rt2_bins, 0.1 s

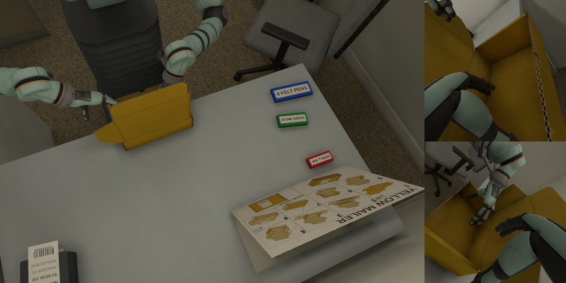R 485 -132 963, 19 9 -98, 16 98 12, 81, tips 13 -10 103, 18 89 104, 4 89 105. L 463 45 851, -1 0 -100, -59 80 0, 81, tips 13 10 103, 18 -90 104, 3 -90 105. Base. Camera 958 -45 1760, -32 20 -93, 39 92 6

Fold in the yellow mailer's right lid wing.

0 133 121 133 131 118 138 1 128 128 128 128 128 128 128 128 128 129 128 120 129 128 128 0 128 128 128 128 128 128 128 128 128 128 128 128
